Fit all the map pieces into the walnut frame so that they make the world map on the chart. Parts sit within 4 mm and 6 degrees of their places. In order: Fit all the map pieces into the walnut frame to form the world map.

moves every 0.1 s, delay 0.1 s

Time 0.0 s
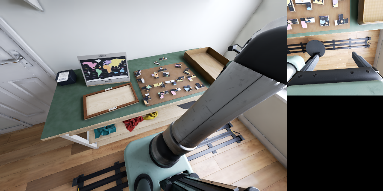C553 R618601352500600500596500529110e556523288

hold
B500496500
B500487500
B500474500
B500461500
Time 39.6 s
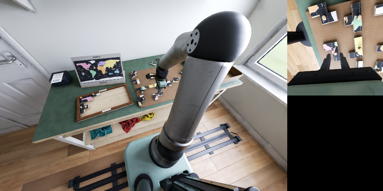C553 R528642367499600500479500598028e535522300

R499507500
R500504500
hold
hold
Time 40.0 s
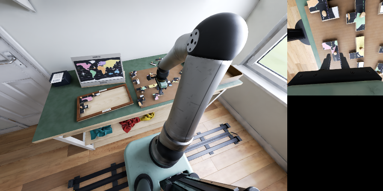C553 R529645367500600500477500597028e535523302

hold
R500507500
R500513500
R500514501
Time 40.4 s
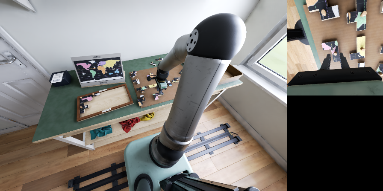C553 R529648367500600500478500597028e536524304

R500510500
R500505500
R500502500
hold
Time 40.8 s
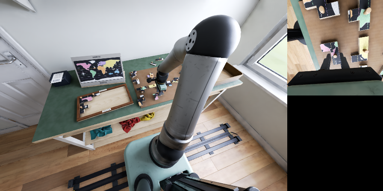C553 R529651367500600500478500597028e536525307

R499500500500499500472
hold
R500500500
hold
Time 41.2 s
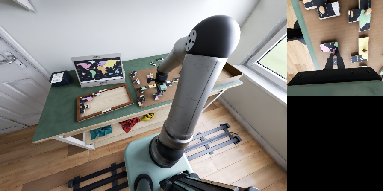C553 R529651367500600500477500597011e536525307

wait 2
R500488500
R499476500500502500500
R493475498500508500500
R487480498500515500500
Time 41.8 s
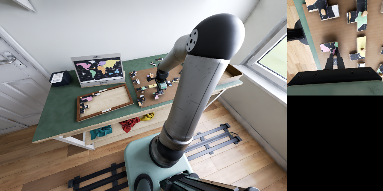C553 R529645367500600500478500598011e535523303

R480486497500518500500
R475492496500518500500
R472497496500518501500
R472498496500518501500
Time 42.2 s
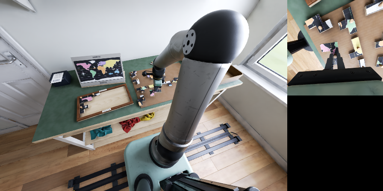C553 R519639365500600500507500600011e530521297

R472498495500518500500
R472498496500518500500
R472498496500518500500
R473499496500518500500
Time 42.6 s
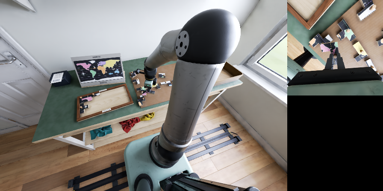C553 R506638364500600500535500594011e526521297

R473499496500518501500
R473499496500518501500
R472498496500518500500
R472498496500518500500
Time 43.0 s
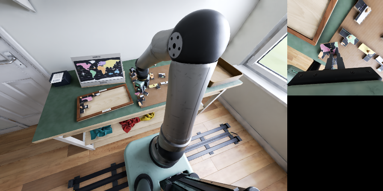C553 R494637362500600500560500580011e522521298

R473499496500518501500
R473500495499518501500
R472500496499518500500
R472499496500518500500
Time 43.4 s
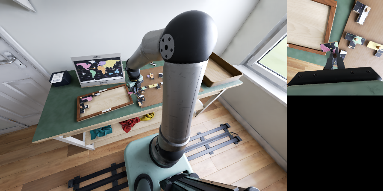C553 R481637360500600500580500561011e518522300

R472499495500518500500
R473499496500518500500
R473500496500518500500
R473500496500518501500
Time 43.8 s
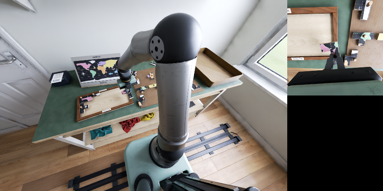C553 R469637358500600500593500536011e512524301

R472500496500518501500
R472500496500518500500e489505506
R472500495500518500500e489505506
R473501496500518500500
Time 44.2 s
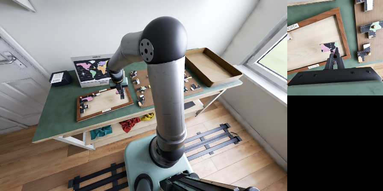C553 R456636356500600500600500508011e507526304

R472501496500518500500
R472501496500518501500
R473500496501518501500
R473500496500517500500
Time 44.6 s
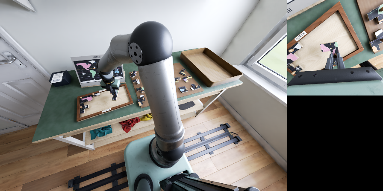C553 R444637354500600500598500480011e500528305

R472501495500517500500
R472502496500518500500
R473501495500518500500
R473501496500518500500
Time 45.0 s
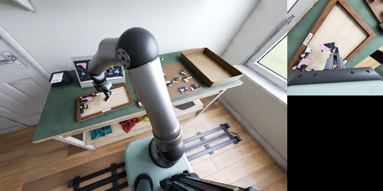C553 R432637352500600500589500454011e492532306

R472501496500518501500
R472502496501518500500
R473502496501518500500
R473502496500518500500
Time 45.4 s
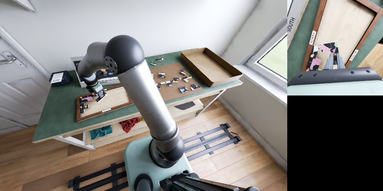C553 R419638351500600500572500431011e483536306

R473502496500518501500
R472502496500518501500
R472503495500518500500
R474505496500517500500
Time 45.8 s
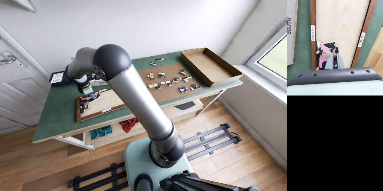C553 R407639349500600500550500413011e474541305

R479509497500515500500
R487512498500513500500
R494513499
R499512500500502501500
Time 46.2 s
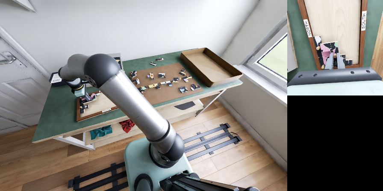C553 R399643347500600500530500405011e468546305

R500509501
R500505500
hold
hold
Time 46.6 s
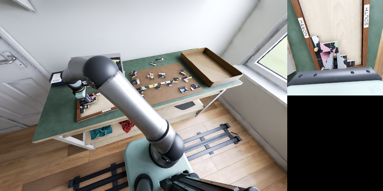C553 R399647347499600500529500404011e468547306

hold
R499501501
R498503501
R499506500
R500506500
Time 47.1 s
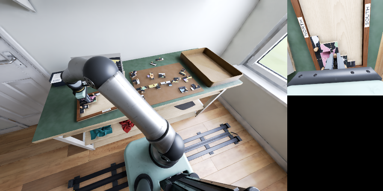C553 R398648348499600500529500404011e467548306

R500506500
R499505500
hold
hold
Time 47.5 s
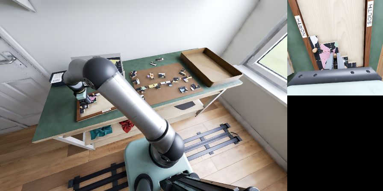C553 R398650348499600500529500404011e466548306

hold
R500500500500500499510
R500500500500500499508
hold
hold
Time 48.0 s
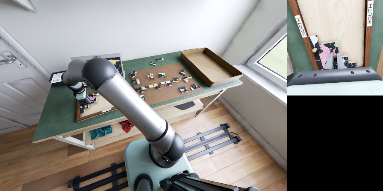C553 R398650348500600500529500404011e466549306

hold
hold
hold
hold
R500494500
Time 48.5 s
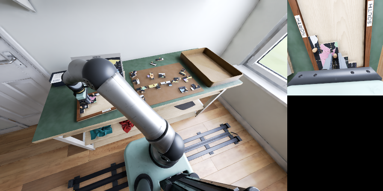C553 R398650348500600500529500404019e466549306

R500483500
R506478499500495500509
R516483499500488500500
R526489499500484500500
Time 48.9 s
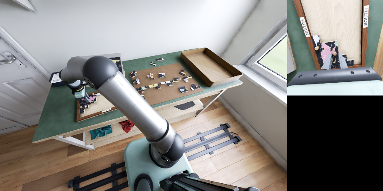C553 R400643347500600500535500406028e471544305

R534494498500482500500e528480501
R539497499500482500500
R540497501500482500500
R537497502500482500500
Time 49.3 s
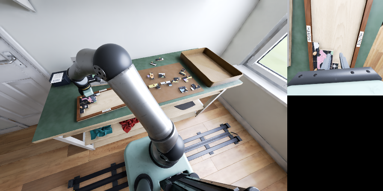C553 R413641347500600500556500417028e480537305

R536498503500482500500
R535499504499482499500
R533498505499482499500
R532498507500482500500
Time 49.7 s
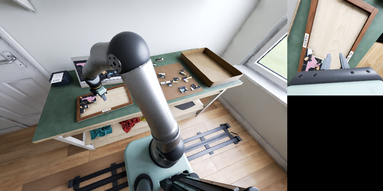C553 R432640349500600500579500439028e493530304

R531499508500483500500
R529499509500483499500
R527499511500482499500
R527499512500482500500
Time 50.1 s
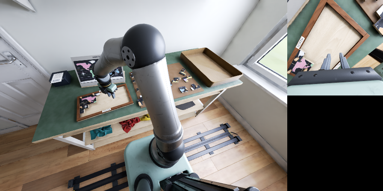C553 R443639352500600500592500460028e499528304

R526499513500482500500
R523499514500482500500
R522500515500482500500
R521500517500482500500
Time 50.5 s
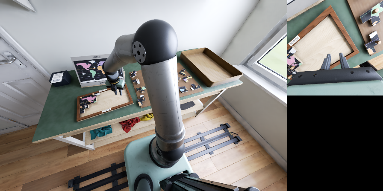C553 R456639358500600500600500491028e507526305

R519500518500482500500
R518500519500482499500
R517500520500483499500
R515500522500483500500
